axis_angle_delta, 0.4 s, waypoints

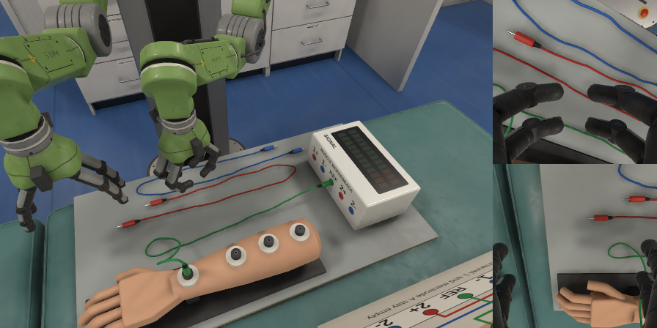R 442 -300 159, 0 0 -100, 0 100 0, 126, tips 18 -74 147, 18 74 147, -18 74 147, -18 -74 147. L 405 -96 94, 0 0 -100, -41 91 0, 20, tips 18 18 131, 18 -18 131, -18 -18 131, -18 18 131. Base. Camera 827 -140 612, -60 24 -76, 37 93 0

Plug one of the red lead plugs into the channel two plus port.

right position: 0.0 0.0 0.0; rotation: -0.78 0.55 -0.30 0.1; ring: 0.0 0.0 0.0
left position: -2.2 -5.3 -3.8; rotation: -0.03 -0.01 -1.00 17.4; gripper: 2.0; index: 0.0 0.0 0.0; middle: 0.0 0.0 0.0; ring: 0.0 0.0 0.0
base: 0.0 0.0 0.0
